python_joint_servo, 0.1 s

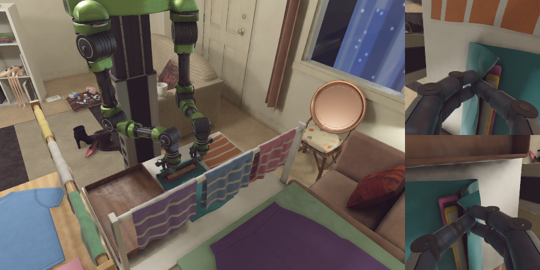R joints -24 -2 105 -5 -92 -157, 371 -73 82, -47 0 -88, -88 0 47, 0, tips 0 -5 145, 12 5 147, -12 3 146. L joints -20 -4 107 -4 -92 -160, 371 99 82, -47 0 -88, 88 0 -47, 0, tips 0 8 145, 12 -3 147, -12 -3 147. Torso joints 661. Base. Camera 1213 -531 1004, -63 50 -59, 60 80 5
right.servo_j([-0.417, -0.042, 1.840, -0.081, -1.607, -2.737])
right.gripper.move(0.000)
right.move_thumb(0.000, -0.005, 0.145)
right.move_index(0.012, 0.005, 0.147)
right.move_middle(-0.012, 0.003, 0.146)
left.servo_j([-0.353, -0.069, 1.869, -0.076, -1.604, -2.796])
left.gripper.move(0.000)
left.move_thumb(0.000, 0.008, 0.145)
left.move_index(0.012, -0.003, 0.147)
left.move_middle(-0.012, -0.003, 0.147)
torso.move(0.661)
base.move(0.000, 0.000, 0.000)

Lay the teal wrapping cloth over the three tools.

right.servo_j([-0.387, 0.023, 1.729, -0.055, -1.610, -2.762])
right.move_thumb(0.000, 0.016, 0.133)
right.move_index(0.012, -0.012, 0.138)
right.move_middle(-0.012, -0.012, 0.139)
left.servo_j([-0.327, 0.000, 1.756, -0.051, -1.614, -2.818])
left.gripper.move(0.001)
left.move_thumb(0.000, -0.014, 0.133)
left.move_index(0.012, 0.016, 0.138)
left.move_middle(-0.012, 0.014, 0.138)
